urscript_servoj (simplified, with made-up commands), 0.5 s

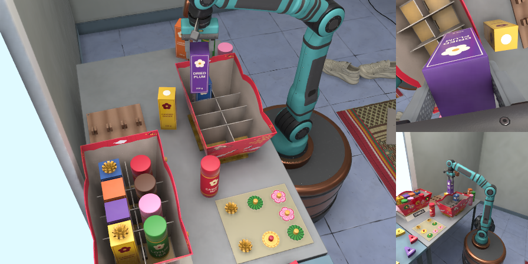R joints 9 -4 74 -1 110 114, 561 -80 363, 0 -1 -100, 84 -54 0, 61. Base. Camera 1160 734 1188, -38 -51 -77, -81 59 1
servoj([0.1537, -0.0671, 1.2855, -0.0117, 1.9205, 1.9845])
rq_move(114)
set_base([0.000, 0.000, 0.0000])

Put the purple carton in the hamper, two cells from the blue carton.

servoj([0.0332, -0.1596, 1.5685, -0.0004, 1.7320, 1.8971])
rq_move(125)
